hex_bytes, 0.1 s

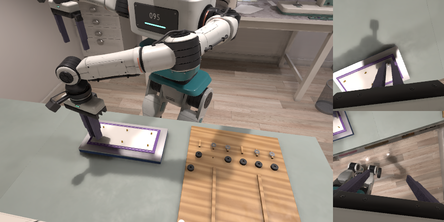R -402 357 842, 0 100 0, -82 0 57, 128. L -255 531 462, 0 100 0, -90 0 43, 17. Base. Camera 587, 0 67 74, 100 0 0

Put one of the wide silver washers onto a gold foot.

80080080080080080000080680480A800800800E9F800800800
